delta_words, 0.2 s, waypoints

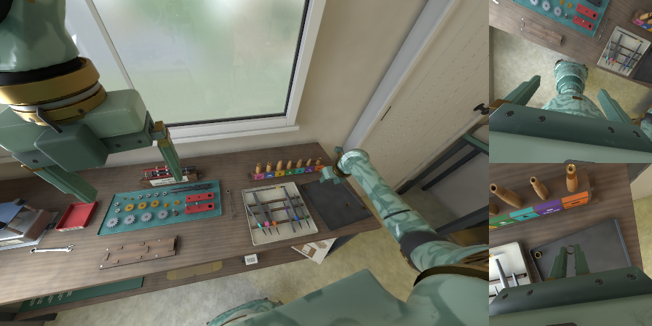R 367 595 457, -5 94 33, 99 -1 16, 15. L -162 193 144, 0 100 1, 95 -1 31, 110. Base. Camera 1350, 0 73 69, 100 0 0

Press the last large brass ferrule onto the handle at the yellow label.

R left 44 up 18 away 17 tipaway 0 close 15 L right 0 B500500500
